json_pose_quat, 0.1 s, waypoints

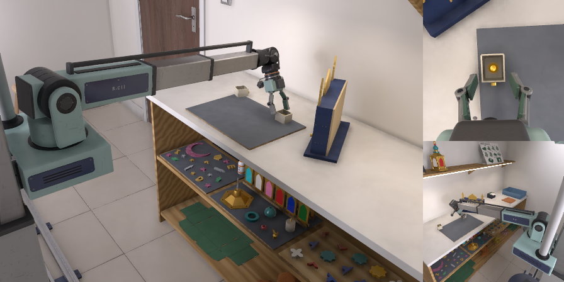R 973 36 49, 0 -42 -91, -100 0 0, 64. Base. Camera -218 -1088 801, 52 70 -49, 81 -59 1
{"arm": {"position": [0.973, 0.036, 0.049], "rotation": [0.153, 0.689, -0.692, 0.153], "gripper": 0.064}, "base": [0.000, 0.000, 0.000]}

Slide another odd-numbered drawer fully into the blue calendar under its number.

{"arm": {"position": [0.973, 0.036, 0.031]}}
